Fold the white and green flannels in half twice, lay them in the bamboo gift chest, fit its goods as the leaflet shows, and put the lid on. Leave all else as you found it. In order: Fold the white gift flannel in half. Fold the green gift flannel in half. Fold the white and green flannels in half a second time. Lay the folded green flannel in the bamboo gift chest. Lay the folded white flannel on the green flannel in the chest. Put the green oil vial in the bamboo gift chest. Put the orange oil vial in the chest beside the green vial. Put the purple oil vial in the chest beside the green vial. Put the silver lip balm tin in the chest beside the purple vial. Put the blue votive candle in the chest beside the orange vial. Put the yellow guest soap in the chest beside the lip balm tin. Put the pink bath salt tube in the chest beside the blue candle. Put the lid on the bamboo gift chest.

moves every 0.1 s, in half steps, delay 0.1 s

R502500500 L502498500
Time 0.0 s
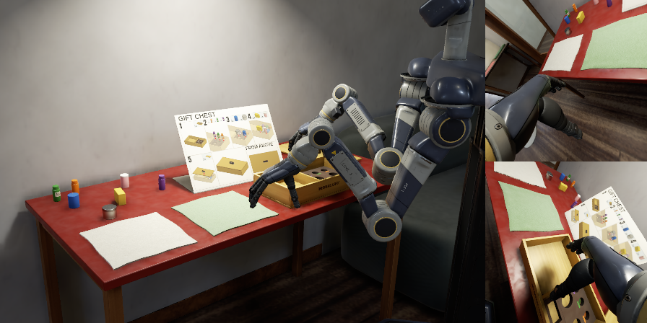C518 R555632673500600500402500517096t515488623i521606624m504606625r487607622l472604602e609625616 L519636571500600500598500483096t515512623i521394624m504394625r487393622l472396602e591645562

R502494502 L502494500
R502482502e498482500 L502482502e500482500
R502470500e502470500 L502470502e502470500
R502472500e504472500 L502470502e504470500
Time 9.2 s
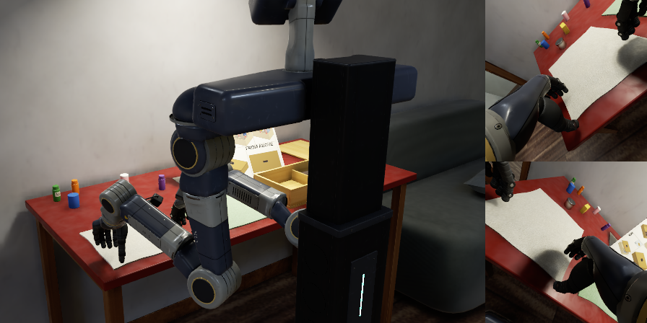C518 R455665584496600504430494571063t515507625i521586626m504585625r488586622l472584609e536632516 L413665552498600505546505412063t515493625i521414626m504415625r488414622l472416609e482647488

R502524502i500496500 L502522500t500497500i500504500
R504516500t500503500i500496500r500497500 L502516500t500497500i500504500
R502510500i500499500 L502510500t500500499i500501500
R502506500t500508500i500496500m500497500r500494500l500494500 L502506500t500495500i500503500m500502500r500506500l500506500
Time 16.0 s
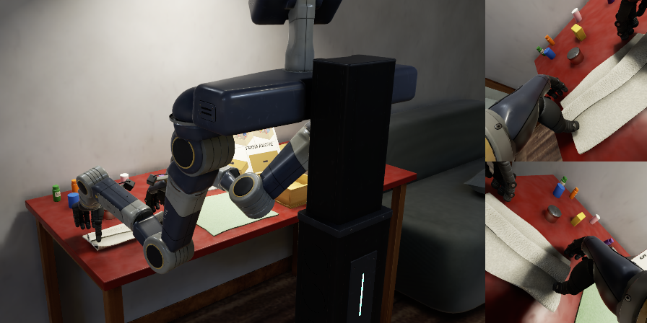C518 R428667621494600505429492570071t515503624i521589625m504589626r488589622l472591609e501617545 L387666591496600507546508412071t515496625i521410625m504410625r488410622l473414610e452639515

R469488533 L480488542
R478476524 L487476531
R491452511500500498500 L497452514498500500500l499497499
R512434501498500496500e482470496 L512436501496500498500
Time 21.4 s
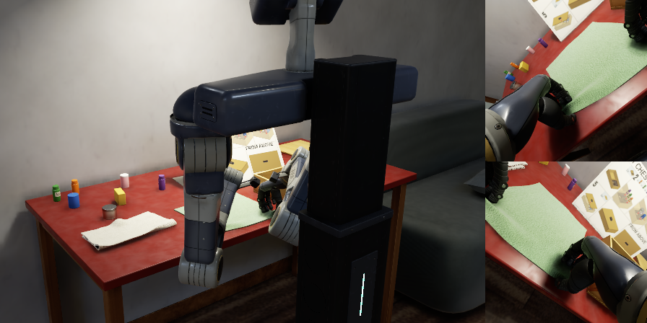C518 R518669633496600504429494571035t514512624i521562625m504561625r488558622l473559609e527639543 L476669602497600506546506412024t515480625i521442626m504439625r488442621l472410609e473646503

Ri500495500m500495500r500494500l500495500 Lt500493500i500507500m500505500r500505500
Ri500495500m500495500r500494500l500494500 Lt500493499i500507499m500505500r500506500
Ri500495500m500495500r500494500l500494500 Lt500492499i499508498m500505500
Ri500495500m499495500r500494500l500495500 Lm500506500r500505500
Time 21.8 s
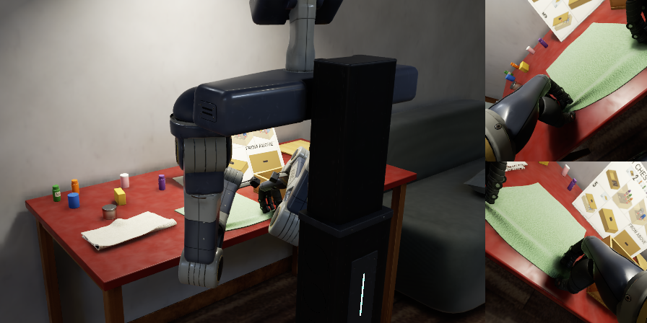C518 R518669633496600504429494570030t514512624i521557625m505557626r487552622l472553610e527639543 L475669602497600506546506412015t515476625i522447626m504443626r488448622l472410609e473646503

Ri500495500m499495500 Lt500497499i499505498m500501499r500505500
Ri500495500m500494500 Lt501485497i499509497m500505498
Ri500495499m500499500 Lt502473492i498515494m500508496l500501500
Rt500510500i500498500m500499500 Lt503465486i498520491m500511495
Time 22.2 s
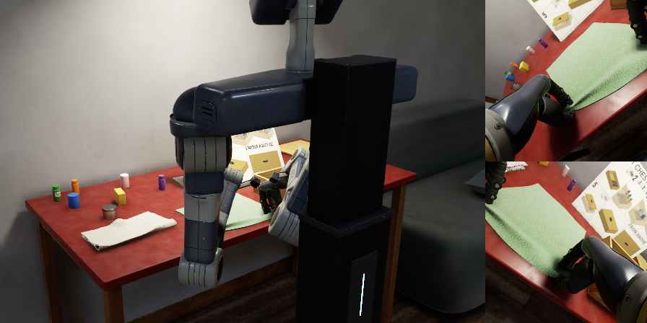C518 R518669633495600505429494570022t515513624i521550625m504551626r488547622l472549610e527639542 L476669602497600506546506412007t516470624i520450626m504447625r488453622l472410609e473646503

R504504500t501522497i499494497m500496498 L498502496t503469487l500502500
R497484508496500496500t502534493i498488495m500492497 L492484503494500499500i501520491l500502501
R490460517493500493500t503536488i498483492m501489496 L489462511490500497500t502473488i499521490m501505498l500503501
R488452517493502493500t503529489i499483492m501490496 L490450517491500495500t501472488m501504499
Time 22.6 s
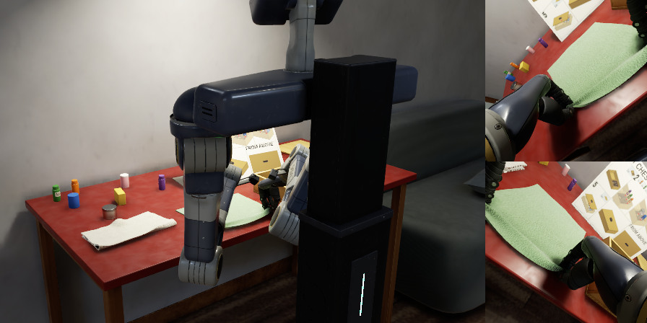C518 R517665635499600501429498570002t516530623i519547624m504548624r488547622l472549610e527639547 L474665603499600502547502412000t518465623i522450626m504454622r488453622l472412610e472646508

R491456513493502495500t503529489m501490496 L493456513491500495500t501472488m500504499l501500500
R497472506t503530488 L496474504l500499500
Rt503531488 L498490500t501472487m500505498
Lt501472487l500499500
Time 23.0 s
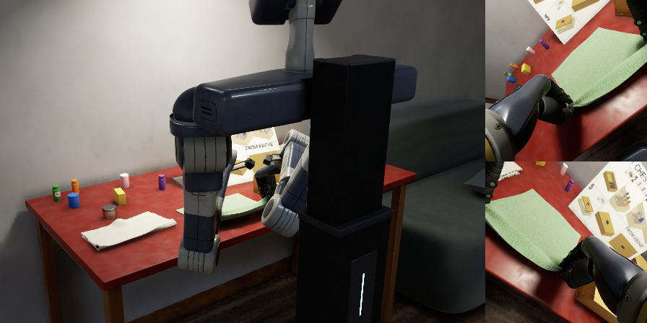C518 R516659637501600498430502571000t516531623i520547624m504546625r488547622l472549610e523638553 L473659605501600498547498412000t518464623i522449626m504455622r488454622l472413610e472644514

hold
R500500498
R498496500500500498500i498482491 L500496502t501471487
R487476513495500494500 L489476515494500497500
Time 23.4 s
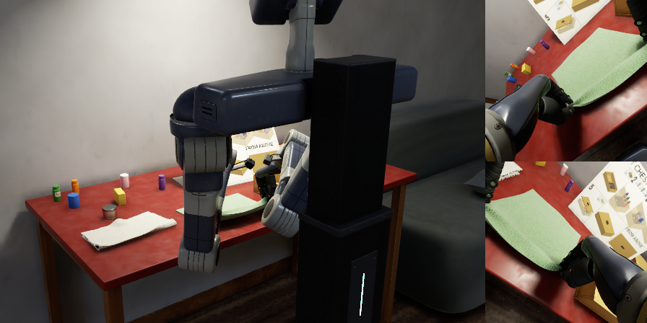C518 R516659637502600498430502571000t516532624i521547625m504546626r488547622l472549610e523638553 L473659605501600498547498412000t518464623i522449626m504455623r488454622l472412610e471643515

R475456531489500489500e442460564 L477454532487500493500
R461456554485500485500t502531487e432442585 L461454554483500490500m501504498
R448470569484500483500i497483491e444438588 L448472569479500490500
R447498573487500485500e465448576 L447502573481500490500
